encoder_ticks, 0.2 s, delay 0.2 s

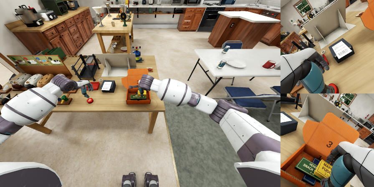R joints 59 32 -70 108 23 -82 68, 652 -15 917, 0 0 -100, 100 2 0, 44, tips 21 25 153, 30 89 155, 6 89 154. L joints 26 61 -25 106 44 -59 31, 640 438 923, 0 1 -100, -100 0 0, 55, tips 21 -21 153, 30 -96 155, 6 -96 155. Torso joints 558. Base. Head 0 50. Camera 119 1 1534, 64 0 -77, 0 -100 0
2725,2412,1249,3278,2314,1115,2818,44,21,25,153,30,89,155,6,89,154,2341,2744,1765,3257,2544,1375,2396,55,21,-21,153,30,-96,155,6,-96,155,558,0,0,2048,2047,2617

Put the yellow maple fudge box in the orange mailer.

2725,2412,1249,3278,2315,1115,2818,29,22,37,151,30,82,153,6,84,153,2330,2770,1774,3230,2579,1409,2367,55,21,-21,153,30,-96,155,6,-96,155,558,0,0,2048,2047,2616
